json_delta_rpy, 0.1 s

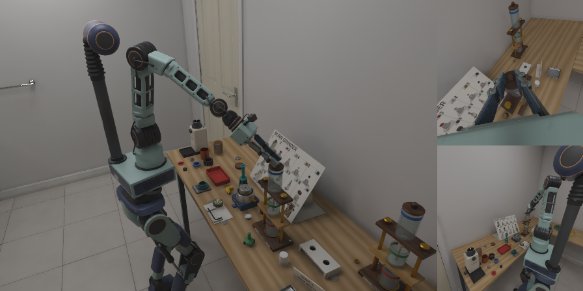R 292 -528 1161, 36 -69 -63, -89 -46 0, 26. Base. Camera -437 -1153 1737, 53 70 -47, 78 -62 -5

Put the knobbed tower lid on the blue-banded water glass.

{"arm": {"grip": 0.22}}
